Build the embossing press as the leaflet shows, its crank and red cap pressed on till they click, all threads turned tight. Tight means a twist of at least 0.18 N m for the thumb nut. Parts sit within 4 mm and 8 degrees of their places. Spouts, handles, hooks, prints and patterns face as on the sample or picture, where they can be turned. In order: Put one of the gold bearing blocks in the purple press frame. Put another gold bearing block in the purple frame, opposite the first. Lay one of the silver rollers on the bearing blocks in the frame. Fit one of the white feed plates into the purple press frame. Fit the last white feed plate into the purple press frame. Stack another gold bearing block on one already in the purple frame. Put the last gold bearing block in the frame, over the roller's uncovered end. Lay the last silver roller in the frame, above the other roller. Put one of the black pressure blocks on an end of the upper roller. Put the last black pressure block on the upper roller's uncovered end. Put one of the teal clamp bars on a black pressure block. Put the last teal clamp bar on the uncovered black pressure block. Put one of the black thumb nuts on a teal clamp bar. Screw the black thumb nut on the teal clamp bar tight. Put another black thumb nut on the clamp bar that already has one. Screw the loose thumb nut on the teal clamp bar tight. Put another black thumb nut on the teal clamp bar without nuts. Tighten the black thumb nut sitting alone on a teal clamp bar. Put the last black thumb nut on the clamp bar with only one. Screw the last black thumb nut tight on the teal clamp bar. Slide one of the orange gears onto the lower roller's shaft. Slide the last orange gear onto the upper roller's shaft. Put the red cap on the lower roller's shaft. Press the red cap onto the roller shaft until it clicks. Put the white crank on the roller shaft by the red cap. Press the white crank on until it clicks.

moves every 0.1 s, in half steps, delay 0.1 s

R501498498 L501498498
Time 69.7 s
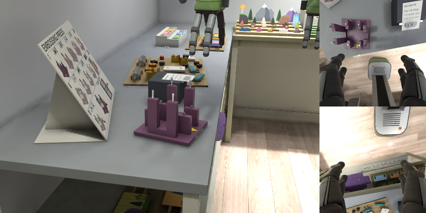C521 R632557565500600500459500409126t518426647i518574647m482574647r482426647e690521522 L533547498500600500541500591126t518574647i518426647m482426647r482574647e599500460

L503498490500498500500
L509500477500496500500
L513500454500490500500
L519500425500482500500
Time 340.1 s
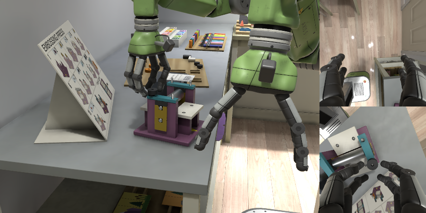C521 R492570475500600500429500430037t518474646i518526646m482522647r482478647e554517521 L535562376487597479404493528126t518574647i518426647m482426647r482574647e581537446

Ri500497500
Rm500501500
Rt500501500
hold
R505496503t500498500i500502500m500503500r500498500e500486500
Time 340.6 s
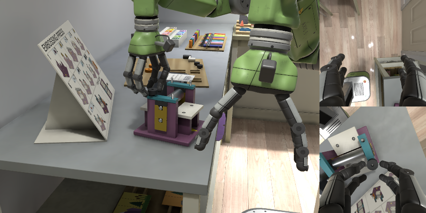C521 R492571475500600500429500430031t519476646i518524646m482523647r482477647e554517521 L535562376487597479404493528126t518574647i518426647m482426647r482574647e581537446

R505486503
R505474508499498502500m500502500r500498500
R511470525500490500500
R515464544500482500500
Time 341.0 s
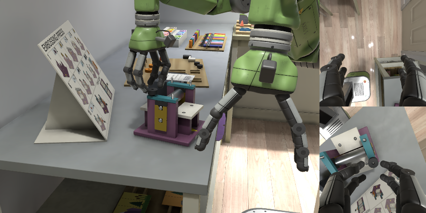C521 R493565478500600500433500426035t519474646i518526646m482526647r482475647e555518522 L535562376487597479404493528126t518574647i518426647m482426647r482574647e581536447

R524472566500474500500
R529484580501468498500
R531490589501464498500
R531490591501462498500
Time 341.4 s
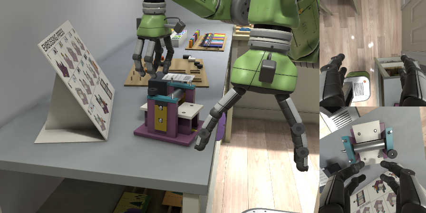C521 R498562493499600499450499414036t519474646i518526646m482526647r482474647e559527532 L535562376487597479404493528126t518574647i518426647m482426647r482574647e581536447

R532492590501462498500
R530494590503464499500
R530496590504464498500
R530498590502462497500
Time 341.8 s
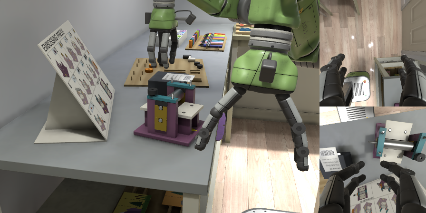C521 R505560514500600499479499402036t519474646i518526646m482526647r482474647e569527544 L535562376487597479404493528126t518574647i518426647m482426647r482574647e581536447

R525500590501462498500
R521502592501464498500
R515506595501464498500
R509508597503462499500
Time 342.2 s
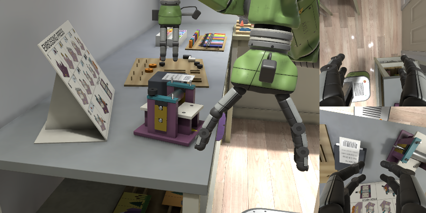C521 R508561534500600499506499400036t519474646i518526646m482526647r482474647e576526555 L535562376487597479404493528126t518574647i518426647m482426647r482574647e581536447

R505508596503462499500
R505506596501464498500
R505508596501464498500
R505508596502464501500
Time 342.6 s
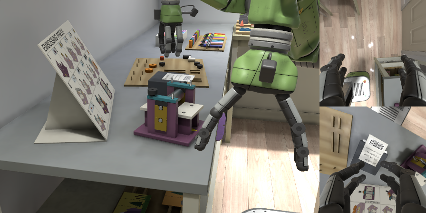C521 R508563552500600499530499405036t519474646i518526646m482526647r482474647e580525564 L535562376487597479404493528126t518574647i518426647m482426647r482574647e581536447

R505508596502464501500e508506533
R503508595501464498500e500512531 Le498500499
R504506594501462498500e499508532
R504506594502462501500e502502532
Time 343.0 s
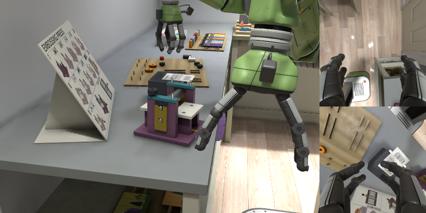C521 R509565576501600499559499419036t519474646i518526646m482526647r482474647e581527571 L535562376487597479404493528126t518574647i518426647m482426647r482574647e581536446

R505508596502464501500e498506531 Le500498500
R506508595502464501500
R511506593502464501500
R520506591500464500500
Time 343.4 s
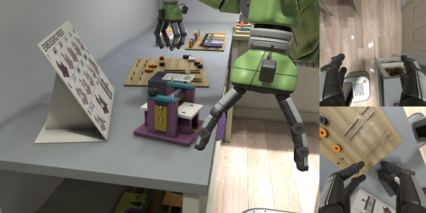C521 R510567596500600500578500438036t519474646i518526646m482526647r482474647e581527578 L535562376487597479404493528126t518574647i518426647m482426647r482574647e581536447

R532508587500464500500
R544508582502464501500
R556516578502464501500
R563522573502464501500
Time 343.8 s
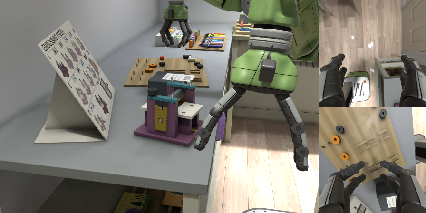C521 R518569612500600500591500458036t519474646i518526646m482526647r482474647e587527583 L535562376487597479404493528126t518574647i518426647m482426647r482574647e581536447

R567532571500464500500
R568540569501464498500
R569544572501466498500
R563544573501466498500
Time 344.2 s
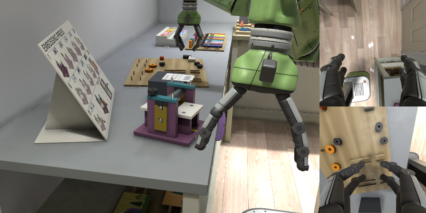C521 R533577628500600500599500484036t519474646i518526646m482526647r482474647e595532586 L535562376487597479404493528126t518574647i518426647m482426647r482574647e581536447

R556544574502466501500
R549540567502468501500
R534530548500476500500
R519516530501486498500
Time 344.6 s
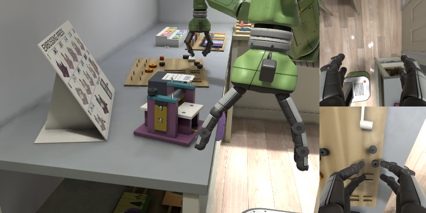C521 R543586641500600499600500507036t519474646i518526646m482526647r482474647e598535590 L535562376487597479404493528126t518574647i518426647m482426647r482574647e581536447

R511508513503494499500
R505500503
hold
hold
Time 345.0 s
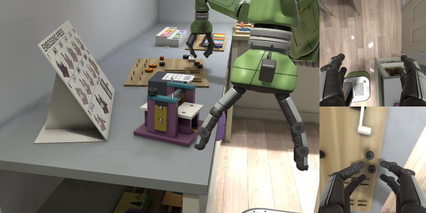C521 R544587643500600500600500510036t519474646i518526646m482526647r482474647e598535590 L535562376487597479404493528126t518574647i518426647m482426647r482574647e581536447

hold
hold
R500500500
hold
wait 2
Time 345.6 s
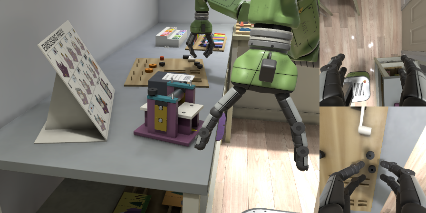C521 R544587643500600500600500510036t519474646i518526646m482526647r482474647e598535590 L535562376487597479404493528126t518574647i518426647m482426647r482574647e581536447

R498506499
R497516498
R497528498499500502500
R498536499
R500536500
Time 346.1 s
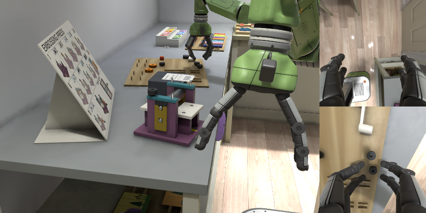C521 R542593643500600500600500510036t519474646i518526646m482526647r482474647e598538590 L535562376487597479404493528126t518574647i518426647m482426647r482574647e581536447

R500532500
R502522501
R502512501
R503504499
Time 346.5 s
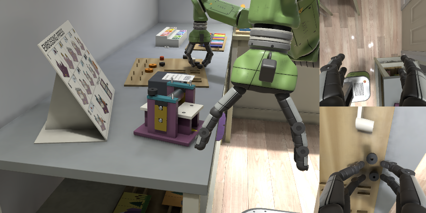C521 R542598643500600500600500510036t519474646i518526646m482526647r482474647e598540590 L535562376487597479404493528126t518574647i518426647m482426647r482574647e581536447

hold
hold
R502500501
Rm500495500r500506500
hold
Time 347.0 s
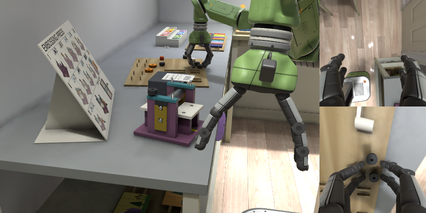C521 R542598643500600500600500510036t519474646i518526646m482525647r482475647e598541590 L535562376487597479404493528126t518574647i518426647m482426647r482574647e581536447

Rm500495500
Rm500495500r500504500
hold
hold
Rm500496499r500504499
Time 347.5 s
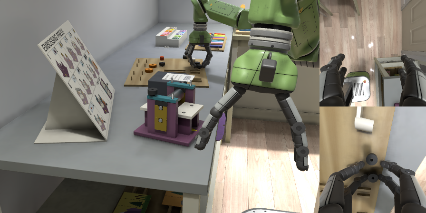C521 R542598643500600500600500510036t519474646i518526646m482519647r482481647e598541590 L535562376487597479404493528126t518574647i518426647m482426647r482574647e581536447

Rm500495499r500505499
Rm500493498r500507498
Rm500492498r500508498
hold
Rr500509497
hold
R502496501e499486502
R502484501e499482502
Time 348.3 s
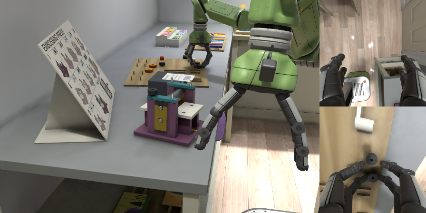C521 R542598643500600500600500510036t519474646i518526646m482519647r482482647e598539590 L535562376487597479404493528126t518574647i518426647m482426647r482574647e581536447

R501468498e497484501
R495448490500496500500e495488501
R485432479500490500500e488488500
R466436459500480500500e481496496 Le500500500
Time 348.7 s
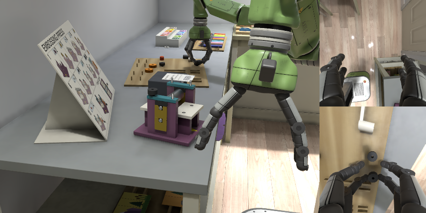C521 R541589641500600500599500512036t519474646i518526646m482519647r482482647e597537589 L535562376487597479404493528126t518574647i518426647m482426647r482574647e581536447

R450444440498470499500e475490492
R442452430498466499500e472484488
R439454426500464500500e470480484
R439456423500462500500e466480487
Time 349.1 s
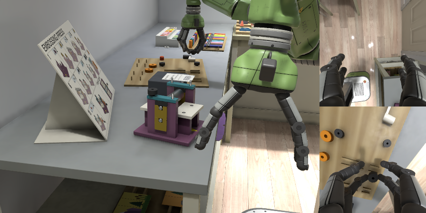C521 R530578628500600500594500534036t519474646i518526646m482519647r482482647e592534586 L535562376487597479404493528126t518574647i518426647m482426647r482574647e582535447

R440456424497462501500e464472486 Le500502500
R446462423497462501500e467478485
R456468422499464502500e472486481
R469478420499464502500
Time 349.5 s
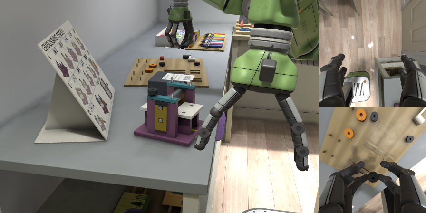C521 R517569611500600500581500559036t519474646i518526646m482519647r482482647e585529583 L535562376487597479404493528126t518574647i518426647m482426647r482574647e582536447

R478484417500462500500
R483488415498462499500
R485490416497464501500e494498475
R485490416499464502500e490502473
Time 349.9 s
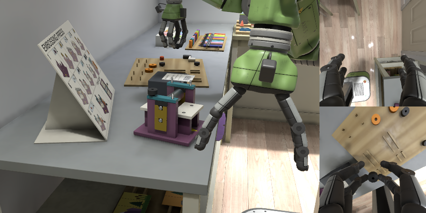C521 R512566592501600500561500579036t519474646i518526646m482519647r482482647e583527576 L535562376487597479404493528126t518574647i518426647m482426647r482574647e582536447

R485490416500462500500
R490488417498462499500
R495490415497464501500
R502490412499464502500
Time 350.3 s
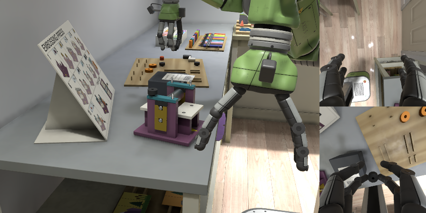C521 R509564573501600500536499593036t519474646i518526646m482519647r482482647e582525570 L535562376487597479404493528126t518574647i518426647m482426647r482574647e581536447

R506490413499462502500
R503490413498462499500
R498490415498464499500
R492490416497464501500
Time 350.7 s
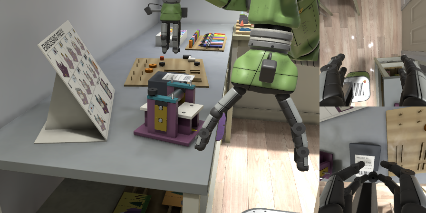C521 R509562553501600501508499600036t519474646i518526646m482519647r482482647e581523563 L535562376487597479404493528126t518574647i518426647m482426647r482574647e581536447

R488490416497462501500
R491492415500462500500
R498492415499464502500
R503496413497464501500
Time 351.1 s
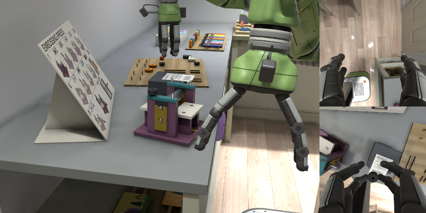C521 R507560534501600501479499598036t519474646i518526646m482519647r482482647e576520555 L535562376487597479404493528126t518574647i518426647m482426647r482574647e581536447

R508498414497464501500
R508498414499462502500
R509498412499462502500
R509498412499464502500
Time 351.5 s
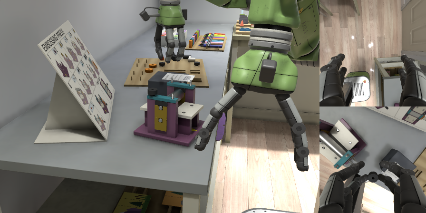C521 R508560515501600501453500588036t519474646i518526646m482519647r482482647e574518546 L535562376487597479404493528126t518574647i518426647m482426647r482574647e582536447

R509500412498464499500
R509500412498462499500
R509500412497462501500
R508502414497464501500
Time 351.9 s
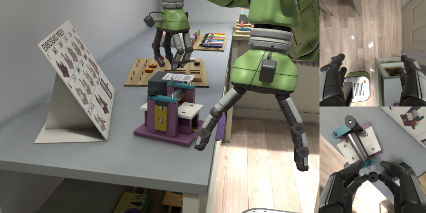C521 R509560495501600501430500571036t519474646i518526646m482519647r482482647e571515535 L535562376487597479404493528126t518574647i518426647m482426647r482574647e582536447

R505504414499464502500
R499504413499462502500
R493506414497462501500
R489508421496466502500
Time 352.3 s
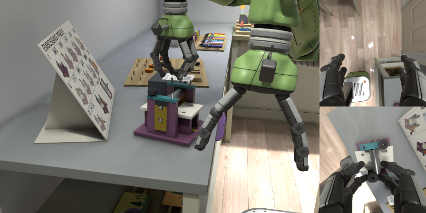C521 R509562473501600501411501545036t519474646i518526646m482519647r482482647e566509523 L535562376487597479404493528126t518574647i518426647m482426647r482574647e582536447

R487510432496470502500e476480451 Le499498497
R491508453497478501500
R495506474499488502500
hold
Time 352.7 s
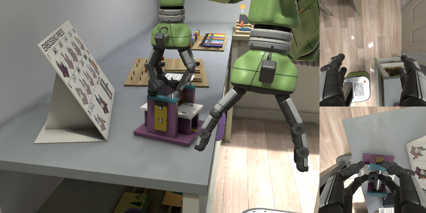C521 R507564462501600501405501530036t519474646i518526646m482519647r482482647e562504514 L535562376487597479404493528126t518574647i518426647m482426647r482574647e582536447

R502500501497498501500
R502498504497500501500
hold
hold
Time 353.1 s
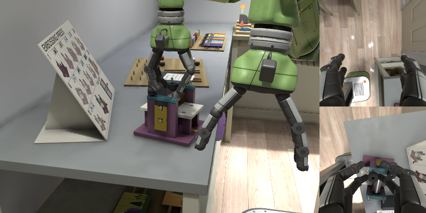C521 R507564461501600500404501529036t519474646i518526646m482519647r482482647e562505515 L535562376487597479404493528126t518574647i518426647m482426647r482574647e582535447

hold
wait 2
R504496505
hold
hold
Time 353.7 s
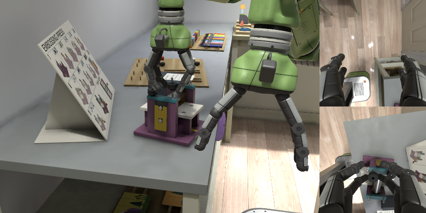C521 R507564461501600500404501529036t519474646i518526646m482519647r482482647e562505515 L535562376487597479404493528126t518574647i518426647m482426647r482574647e582535447

hold
R505502503
R505504503
R505506503499498502500
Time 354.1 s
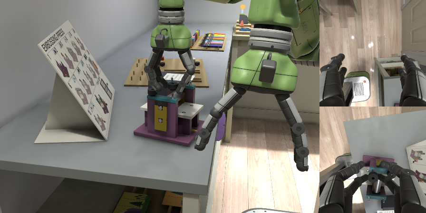C521 R507565461501600500404501529036t519474646i518526646m482519647r482482647e563506515 L535562376487597479404493528126t518574647i518426647m482426647r482574647e582535447

R505508503
R505514503
R503518502
R503518502
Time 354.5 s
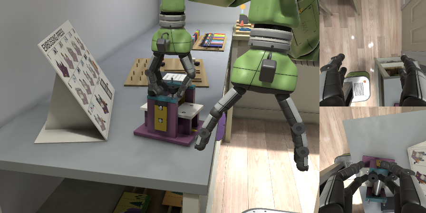C521 R507568461500600500404500529036t519474646i518526646m482519647r482482647e563508515 L535562376487597479404493528126t518574647i518426647m482426647r482574647e582535447

R503510502
R503504502
hold
hold
Ri500499500m500497499r500501500
